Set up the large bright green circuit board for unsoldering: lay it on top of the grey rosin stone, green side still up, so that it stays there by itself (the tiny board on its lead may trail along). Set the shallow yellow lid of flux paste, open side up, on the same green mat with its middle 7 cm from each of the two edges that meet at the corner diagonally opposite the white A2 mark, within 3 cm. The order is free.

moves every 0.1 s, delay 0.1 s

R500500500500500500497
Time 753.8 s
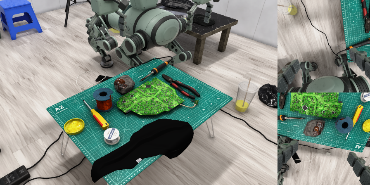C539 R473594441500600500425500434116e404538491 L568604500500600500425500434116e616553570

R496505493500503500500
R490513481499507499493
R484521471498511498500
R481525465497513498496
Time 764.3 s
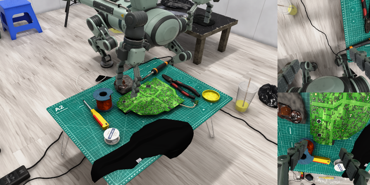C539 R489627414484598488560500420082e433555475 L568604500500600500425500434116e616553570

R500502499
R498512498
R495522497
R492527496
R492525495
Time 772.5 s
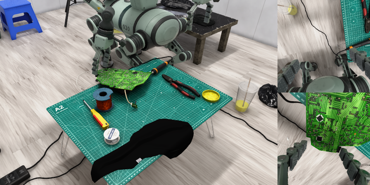C539 R457638470478597492465484408084e406524487 L568604500500600500425500434116e616553570

R509473498
R512471492
R515471488
R514474488
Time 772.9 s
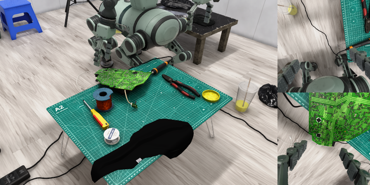C539 R461627468478597491465484408084e404522489 L568604500500600500425500434116e616553570

R511480491
R505490495
hold
R500501500
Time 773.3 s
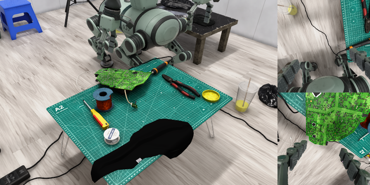C539 R465618464478597492465484408084e405522488 L568604500500600500425500434116e616553570

hold
hold
hold
hold
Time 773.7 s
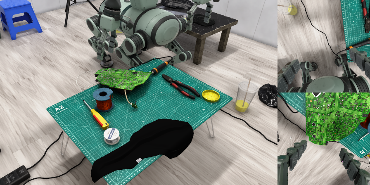C539 R465619464478597492465484408084e405522488 L568604500500600500425500434116e616553570

hold
hold
hold
hold
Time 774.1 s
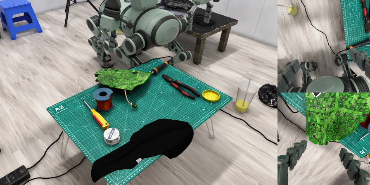C539 R465619464478597492465484408084e405522488 L568604500500600500425500434116e616553570

done
